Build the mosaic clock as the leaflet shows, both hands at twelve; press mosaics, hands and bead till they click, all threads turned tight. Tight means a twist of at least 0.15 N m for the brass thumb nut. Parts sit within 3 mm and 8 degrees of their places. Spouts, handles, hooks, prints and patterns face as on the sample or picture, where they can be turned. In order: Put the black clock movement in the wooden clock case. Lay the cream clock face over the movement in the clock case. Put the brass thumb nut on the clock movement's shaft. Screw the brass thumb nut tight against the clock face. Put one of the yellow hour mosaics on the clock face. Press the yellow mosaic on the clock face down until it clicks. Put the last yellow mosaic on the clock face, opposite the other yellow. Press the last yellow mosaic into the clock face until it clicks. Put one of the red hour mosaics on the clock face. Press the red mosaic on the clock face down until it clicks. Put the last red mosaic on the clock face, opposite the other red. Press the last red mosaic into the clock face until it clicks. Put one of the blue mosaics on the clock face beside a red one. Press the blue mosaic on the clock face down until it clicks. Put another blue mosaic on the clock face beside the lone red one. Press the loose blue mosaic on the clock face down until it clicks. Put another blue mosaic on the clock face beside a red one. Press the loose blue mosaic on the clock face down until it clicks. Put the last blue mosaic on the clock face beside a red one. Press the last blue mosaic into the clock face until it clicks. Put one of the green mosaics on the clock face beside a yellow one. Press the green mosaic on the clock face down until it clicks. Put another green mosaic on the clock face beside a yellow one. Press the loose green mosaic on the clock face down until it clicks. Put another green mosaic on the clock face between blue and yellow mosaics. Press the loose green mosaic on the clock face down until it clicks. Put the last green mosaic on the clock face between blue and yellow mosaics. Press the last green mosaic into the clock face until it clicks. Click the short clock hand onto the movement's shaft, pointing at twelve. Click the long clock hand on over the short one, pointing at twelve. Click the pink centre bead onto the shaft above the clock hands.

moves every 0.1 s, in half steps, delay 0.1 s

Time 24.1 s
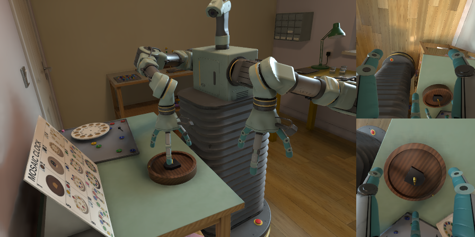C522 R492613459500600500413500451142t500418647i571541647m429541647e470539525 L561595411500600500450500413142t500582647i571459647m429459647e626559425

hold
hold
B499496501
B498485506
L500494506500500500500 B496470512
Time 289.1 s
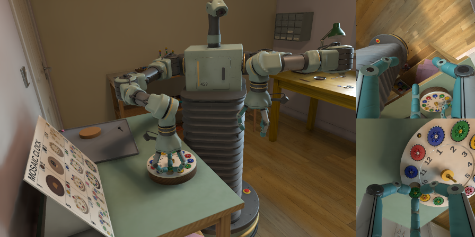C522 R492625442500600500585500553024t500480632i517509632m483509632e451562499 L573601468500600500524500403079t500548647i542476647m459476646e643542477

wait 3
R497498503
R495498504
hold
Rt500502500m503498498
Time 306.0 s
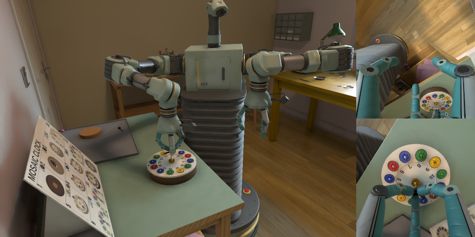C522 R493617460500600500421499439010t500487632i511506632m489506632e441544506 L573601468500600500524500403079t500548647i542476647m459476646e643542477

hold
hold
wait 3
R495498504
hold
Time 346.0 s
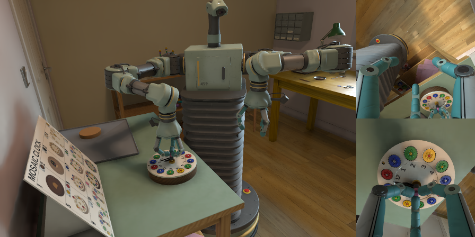C522 R492621459501600499595500532010t500488629i513506630m489506629e440553506 L573601468500600500524500403079t500548647i542476647m459476646e643542477

R500520503t500504501i492497498m506497499
R498504504t500503501i494497499m505497500
R498500504t500501500i498499500m502499500
R500500503t500499499i500500499m500500499
R500498503t500497499i502501499m498501499
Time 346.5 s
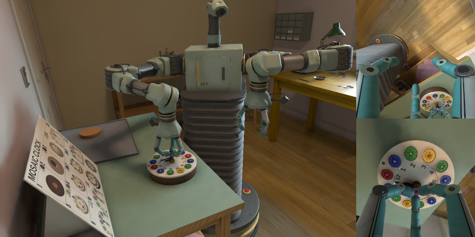C522 R492621459500600500595500532010t500489630i513506631m489506630e440553506 L573601468500600500524500403079t500548647i542476647m459476646e643542477

R500496503t500496500i503502500m497502500
R501494504t500496500m496502500
Rt500497501m497502501
Rt500496502i502502502m496502502
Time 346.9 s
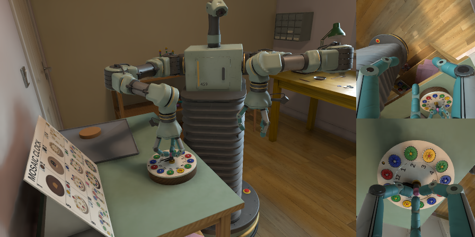C522 R492621459500600500595500532016t500485629i515508630m487507629e440552506 L573601468500600500524500403079t500548647i542476647m459476646e643541477

Rt500496503i502502502m496502503
hold
Rt500498501
R498494501t500491501i507505501m493505501
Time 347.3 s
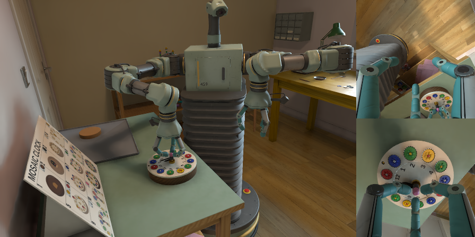C522 R492620459500600500595500532024t500480632i517510632m483510632e440552506 L573601468500600500524500403079t500548647i542476647m459476646e643541477

R498488501t500486503i514509506m486509506
R498472504t500484507i514508507m486508507
R497452508
R491438526
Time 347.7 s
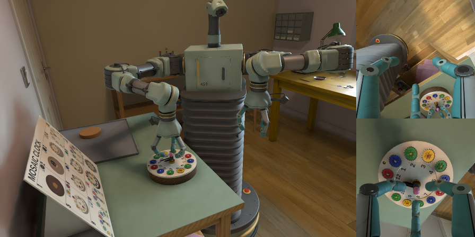C522 R492619459500600500595500532050t500467636i529517637m471517637e440551506 L573601468500600500524500403079t500548647i542476647m459476646e643541477

R479434552
R466444580
R456460602
R450474613
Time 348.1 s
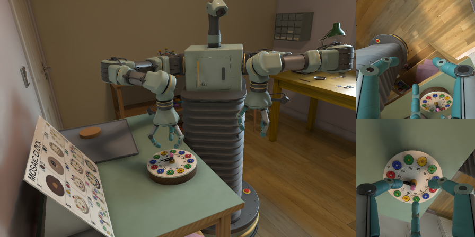C522 R489610465500600500595500532059t500462639i532519639m468519639e435546511 L574601468500600500524500403079t500548647i542476647m459476646e643541477

R448482617
R448484617e432492583
R451484617e437492587
R456486608
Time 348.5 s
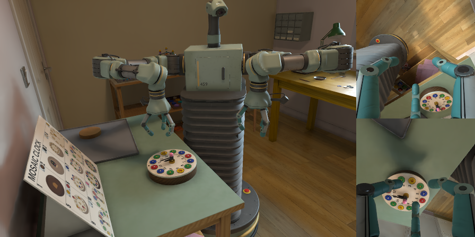C522 R481606484500600500595500532059t500462639i532519639m468519639e423544524 L573601468500600500524500403079t500548647i542476647m459476646e643541477

R461488595
R471490573
R480492550
R488494529
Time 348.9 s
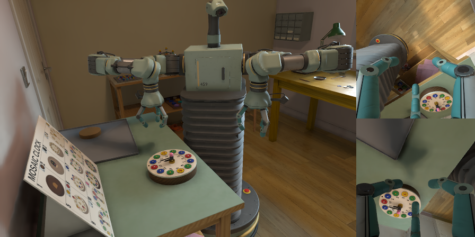C522 R474604499500600500595500532060t500462639i532519639m468519639e415543537 L573601468500600500524500403079t500548647i542476647m459476646e643542477

hold
hold
hold
hold
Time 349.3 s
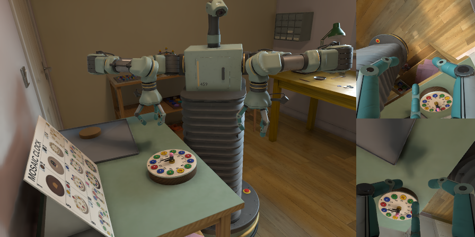C522 R473604503500600500595500532060t500462639i532519639m468519639e413543540 L573601468500600500524500403079t500548647i542476647m459476646e643542477

hold
hold
hold
hold
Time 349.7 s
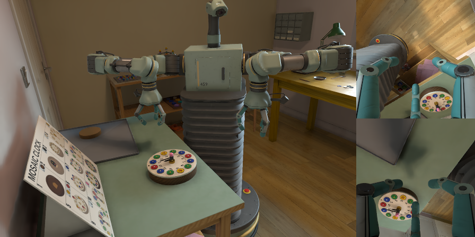C522 R473604503500600500595500532060t500462639i532519639m468519639e413543540 L573601468500600500524500403079t500548647i542476647m459476646e643542477

hold
hold
hold
hold
